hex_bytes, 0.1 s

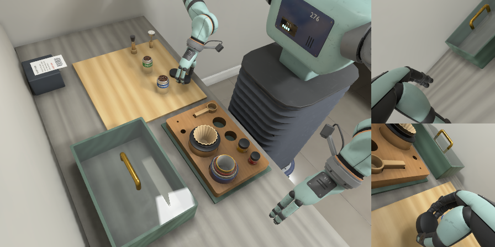R 54 693 751, -1 100 -1, -64 -1 -77, 33, tips 13 16 104, 20 62 105, 5 62 105. L 266 529 207, 0 100 0, 85 0 53, 81, tips 13 10 103, 18 -89 104, 3 -89 105. Base. Camera 1529, 6 79 61, 100 -8 0

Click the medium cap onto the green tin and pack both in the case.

6ED81F7AE801800869C538008137F38017F17FF8037ED7F2800800800800800800000800800800800800800800800800800800800
